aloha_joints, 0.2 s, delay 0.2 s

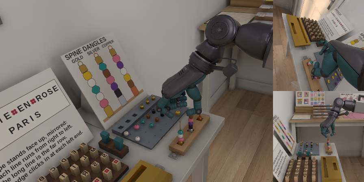R joints -21 98 80 25 -72 -42, 594 309 901, -6 0 -100, 48 88 -2, 12, tips 18 25 104, 18 71 105, 7 34 83, -9 31 75, -18 31 65. Torso joints 528. Base. Camera 186 635 1300, 76 -39 -51, -51 -85 -11
[-0.373, 1.705, 0.080, 0.442, -1.260, -0.726, 0.13, 0.018, 0.025, 0.104, 0.018, 0.071, 0.105, 0.007, 0.034, 0.083, -0.009, 0.031, 0.075, -0.018, 0.031, 0.065, 0.528, 0.000, 0.000, 0.000]

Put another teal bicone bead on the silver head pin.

[-0.373, 1.732, 0.083, 0.440, -1.286, -0.713, 0.15, 0.018, 0.025, 0.104, 0.017, 0.070, 0.105, 0.007, 0.036, 0.087, -0.008, 0.031, 0.077, -0.018, 0.033, 0.071, 0.528, 0.000, 0.000, 0.000]
